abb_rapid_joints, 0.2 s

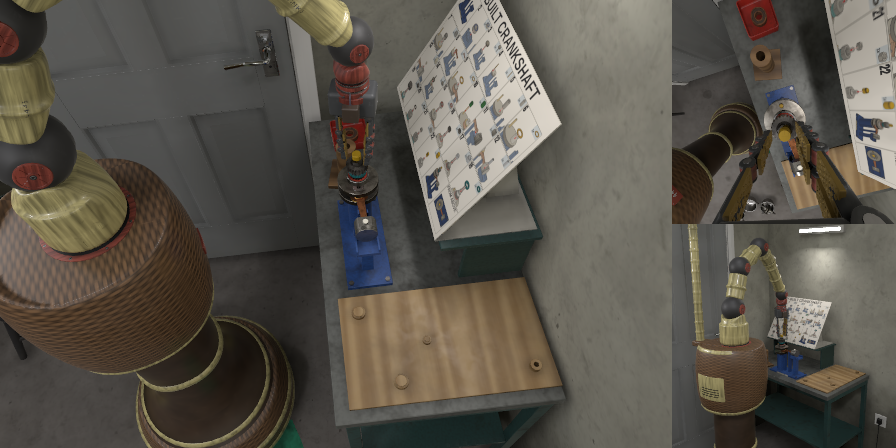R joints 0 19 32 92 0 37 121, 586 -3 281, -1 0 -100, 85 -53 -1, 38. Torso joints 375. Base. Camera 302 -709 1096, 17 55 -82, 92 -39 -7
MoveAbsJ [0.4,18.8,32.1,92.4,0.4,36.8,121.2], vmax, fine, tool0;
g_MoveTo 38.2;
Set_torso [375.3];
Set_base [0.0,0.0,0.0];

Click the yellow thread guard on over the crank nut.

MoveAbsJ [0.4,18.9,32.0,92.3,0.4,36.9,121.3], vmax, fine, tool0;
g_MoveTo 69.7;
Set_base [0.1,0.0,0.0];
